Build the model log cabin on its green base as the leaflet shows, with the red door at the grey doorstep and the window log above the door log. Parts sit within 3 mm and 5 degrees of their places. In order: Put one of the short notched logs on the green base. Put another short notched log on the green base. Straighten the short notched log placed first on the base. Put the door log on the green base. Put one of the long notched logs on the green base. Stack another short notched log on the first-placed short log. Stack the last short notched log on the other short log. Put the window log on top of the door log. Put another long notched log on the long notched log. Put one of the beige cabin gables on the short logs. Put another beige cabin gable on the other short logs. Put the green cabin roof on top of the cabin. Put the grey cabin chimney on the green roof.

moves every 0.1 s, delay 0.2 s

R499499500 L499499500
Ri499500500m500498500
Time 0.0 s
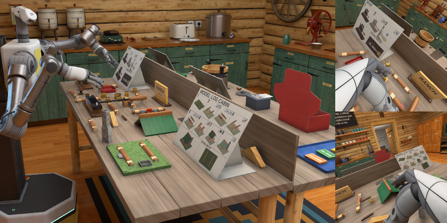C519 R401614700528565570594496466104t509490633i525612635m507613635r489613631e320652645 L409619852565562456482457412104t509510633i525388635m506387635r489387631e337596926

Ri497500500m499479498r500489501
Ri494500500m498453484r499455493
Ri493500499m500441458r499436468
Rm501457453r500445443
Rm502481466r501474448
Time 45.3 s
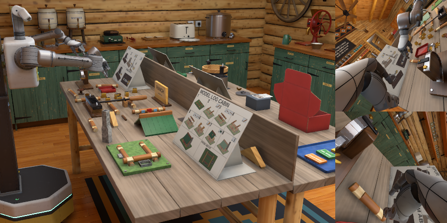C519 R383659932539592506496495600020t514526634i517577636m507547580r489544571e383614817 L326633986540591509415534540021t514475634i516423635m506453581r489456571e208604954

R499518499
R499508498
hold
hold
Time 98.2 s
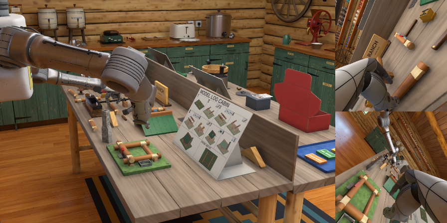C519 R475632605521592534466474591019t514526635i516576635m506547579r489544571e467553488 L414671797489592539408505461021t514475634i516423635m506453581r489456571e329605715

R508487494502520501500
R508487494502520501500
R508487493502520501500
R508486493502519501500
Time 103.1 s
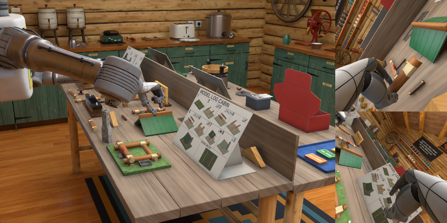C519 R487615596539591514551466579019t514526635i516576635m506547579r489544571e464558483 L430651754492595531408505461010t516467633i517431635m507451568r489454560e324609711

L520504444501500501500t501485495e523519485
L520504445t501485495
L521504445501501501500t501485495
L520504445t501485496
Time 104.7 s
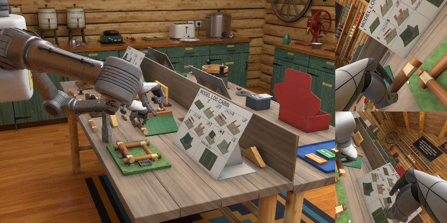C519 R487615596539591514551466579019t514526635i516576635m506547579r489544571e464558483 L464658664490592537408505462010t516467634i517431635m507451568r489454560e365633670

L519504447e529495463
L518505450501500500500e526493464
L515509456e522493468
L509513472
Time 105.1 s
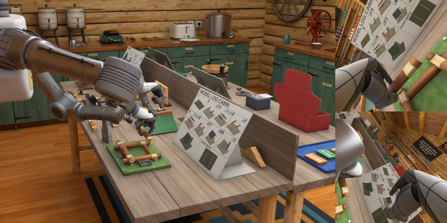C519 R487615596539591514551466579019t514526635i516576635m506547579r489544571e464558483 L473660642490592538407505463010t516467634i517431635m507451568r489454560e377632656

L503515489
L499511499
hold
hold
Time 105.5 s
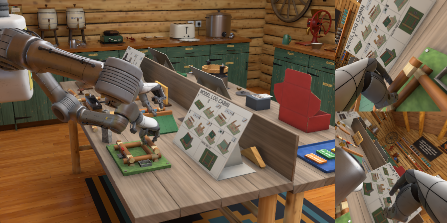C519 R488615596539591514551466579019t514526635i516576635m506547579r489544571e464558483 L477665632489591539407505463010t516467634i517431635m507451568r489454560e383630646

hold
hold
hold
L498499502
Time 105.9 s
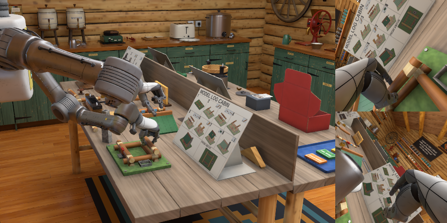C519 R487615596539591514551466579019t514526635i516576635m506547579r489544571e464558483 L477666632490592539407505463010t516467634i517431635m507451568r489454560e382630646

L498499503
hold
hold
hold
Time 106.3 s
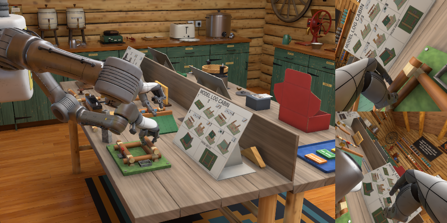C519 R487615596539591514551466579019t514526635i516576635m506547579r489544571e464558483 L477666632490592539407505463010t516467634i517431635m507451568r489454560e382631647

L498499500501500499500
L497500500502499498500
L497502500502498497500
L498504500
L498505500
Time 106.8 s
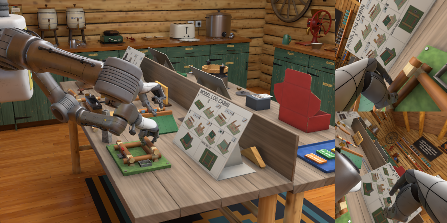C519 R487615596539591514551466579019t514526635i516576635m506547579r489544571e464558483 L476666632491591540408508462010t516467634i517431635m507451568r489454560e381631647

L498505501
L498504501
L499504501
L499504500
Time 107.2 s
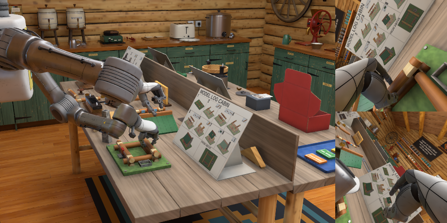C519 R487615596539591514551466579019t514526635i516576635m506547579r489544571e464558483 L476669632492591541408509461010t516467634i517431635m507451568r489454560e381631646

L499505500
hold
L498501501
hold
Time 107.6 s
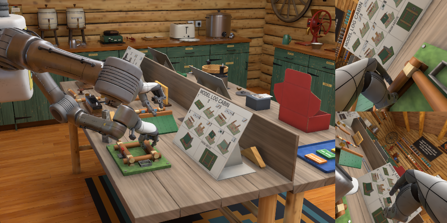C519 R487615596539591514551466579019t514526635i516576635m506547579r489544571e464558483 L476671632492591541408509461010t516467634i517431635m507451568r489454560e380631646

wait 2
R501499495 Lt501492498i500508498
R505499487e494492488 L499498501t500501500i500501500
R510499474e487488477 L499497500i500499500
R514499465e481484468 L499495500
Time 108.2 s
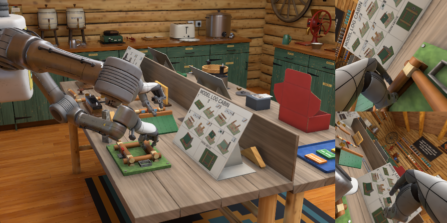C519 R488615595539591514551466579019t514526635i516576635m506547579r489544571e464558482 L476671632492591541408509461010t516467634i517431635m507451568r489454560e380632646

R515499460e477484466 L499489500t500500499i500499500
R515498461e478484471 L499480500t500499500i500501500
R512499470 L498466502t499504500i500497500m500500501r500501501
R508500481500500501500 L496454504t499506501i500496500m500501506r500502505
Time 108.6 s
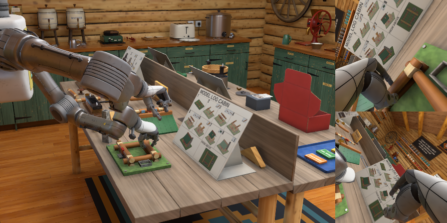C519 R493615582539591514551466579019t514526635i516576635m506547579r489544571e457552471 L476669632492591541408509461012t515469634i517429635m507451568r489454560e381631646

R503499492 L494446508i499495500r500501507e512493507
R500499498 L491444512m500500506r500500507e512492510
L486445518m500500506r500501506e509493513
L481449525500500501500m500501506r500501504e504495516
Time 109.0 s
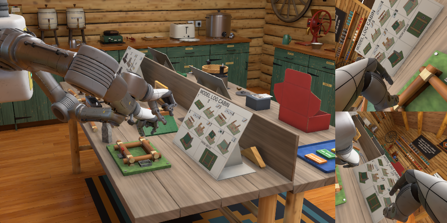C519 R497615573538591514551466579019t514526635i516576635m506547579r489544571e451548464 L475652634492591540408509461018t515473634i517425635m507452572r489455564e383630648

L474458533r500501503e497498522
L469468540500500501500m500500502
L465481545
L463491548500500501500
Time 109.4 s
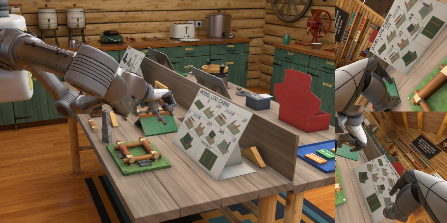C519 R497615573538591514551466579019t514526635i516576635m506547579r489544571e451548464 L468632643492591540408509462020t514474634i516424635m507453579r489456570e383629655

L462500548m500500501e465507533
L463506548e459506534
L463510548500500501500
L463513547
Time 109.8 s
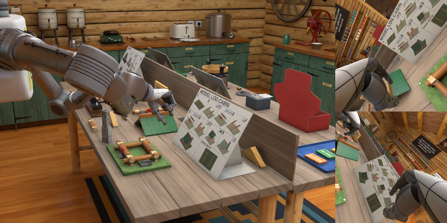C519 R497615573538591514551466579019t514526635i516576635m506547579r489544571e451548464 L454628662492592539408508463020t514475634i516424635m507453579r489456571e371632667

L463514546500501501500
L464514546
L464513546e447493526
L464514547
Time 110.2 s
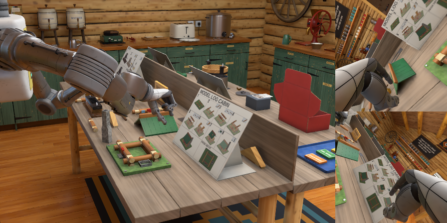C519 R497615573538591514551466579019t514526635i516576635m506547579r489544571e451548464 L439633681492592539407507463020t514475634i516424635m507453580r489456571e351633679

L463514547500500500500
L463514546
L464513546500501500500
L464513546
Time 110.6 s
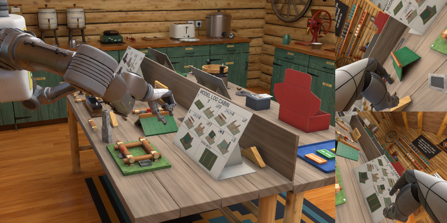C519 R497615573538591514551466579019t514526635i516576635m506547579r489544571e451548464 L425639700491592539407507464020t514475634i516424635m507453580r489456571e328630688

L464514546
L464514546500500500500
L464514546e459476509
L463513546500500500500
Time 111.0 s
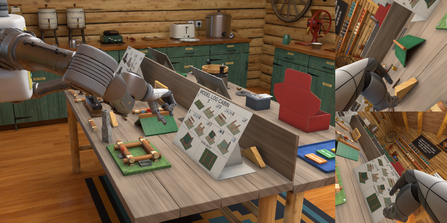C519 R497615573538591514551466579019t514526635i516576635m506547579r489544571e451548464 L410645719491592538407506465020t514475634i516424635m507453580r489456571e307623693

L463513545500501500500
L464513545
R499499499 L466514543
L470515538500500500500
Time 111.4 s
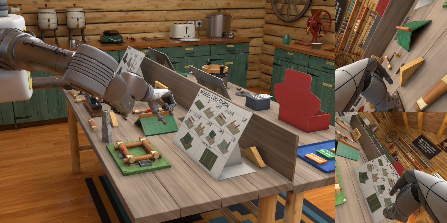C519 R497615573538591514551466579019t514526635i516576635m506547579r489544571e451548464 L396650738491592538406505465020t514475634i516424635m507453580r489456571e290612696

L479516525
L489516512
L496510503
hold
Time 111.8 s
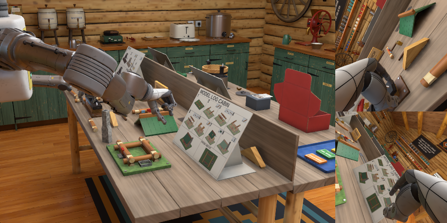C519 R497615573538591514551466579019t514526635i516576635m506547579r489544571e451548464 L384657753491592537406505466020t514475634i516424635m507453580r489456571e282606697

L500500499
hold
hold
L499499499
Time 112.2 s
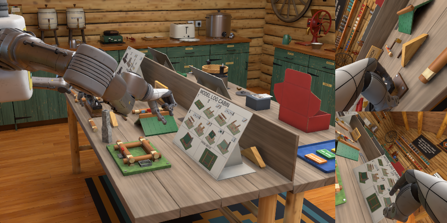C519 R497615573538591514551466579019t514526635i516576635m506547579r489544571e451548464 L383660754491592538406505466020t514475634i516424635m507453580r489456571e282607696

L499499498
hold
hold
hold
L500499499 B500496500
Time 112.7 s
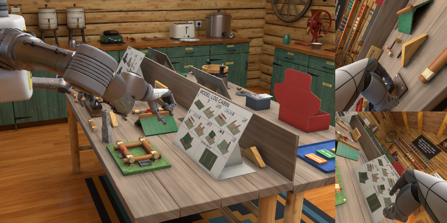C519 R497615573538591514551466579019t514526635i516576635m506547579r489544571e451548464 L383660754491592538406505466020t514475634i516424635m507453580r489456571e282607696

B500485500
B500469500
B501455500
B501446500
B501443500
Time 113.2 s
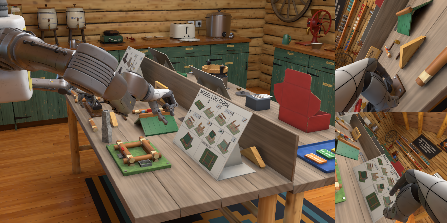C519 R499614570539591513551467579019t514526635i516576635m506547579r489544571e453548458 L385661750491593537406505466020t514475634i516424635m507453580r489456571e285607690

B501447500
B501457500
B500472500
B500487500
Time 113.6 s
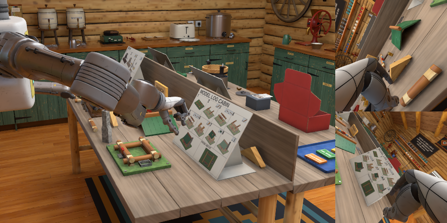C519 R509615546538591514551466579019t514526635i516576635m506547579r489544571e462548438 L395659727491592538406505466020t514475634i516424635m507453580r489456571e293607670

hold
hold
hold
hold
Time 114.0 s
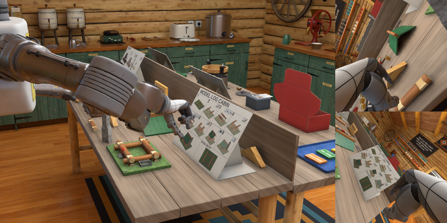C519 R511615540538591514551466579019t514526635i516576635m506547579r489544571e465548431 L397660721491592538406505466020t514475634i516424635m507453580r489456571e296607663

hold
hold
hold
hold
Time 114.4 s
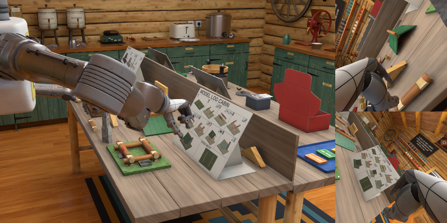C519 R511615540538591514551466579019t514526635i516576635m506547579r489544571e465548431 L397660721491592538406505466020t514475634i516424635m507453580r489456571e296607663

L498504501
L497510501
L497518501
L497522502
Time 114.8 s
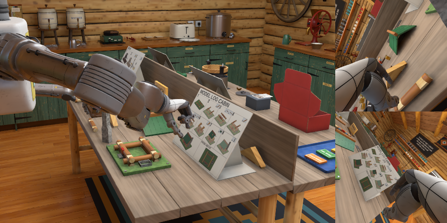C519 R511615541538591514551466579019t514526635i516576635m506547579r489544571e465548431 L397660721491592538406505466020t514475634i516424635m507453580r489456571e296607663

L497520501
L498514500501500500500
L499508499
hold
